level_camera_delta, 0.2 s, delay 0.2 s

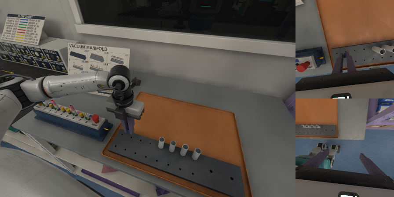R 389 129 -15, 0 100 0, 89 0 -45, 128. L -79 458 309, 0 100 0, 94 0 -33, 14. Base. Head 27 42. Camera 534, 0 67 74, 100 0 0

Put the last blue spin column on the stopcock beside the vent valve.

R500500500 L440445536500500500486 B500500500 E501500
